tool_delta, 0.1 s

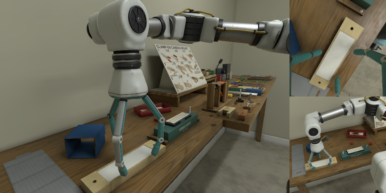R -36 219 334, 0 100 0, 73 -1 -69, 94, tips 0 -53 199, 46 27 199, -46 26 199. Camera 256, -1 22 97, 100 3 0

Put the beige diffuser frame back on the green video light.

R501499522500500500497t500503500i498498500m503499500
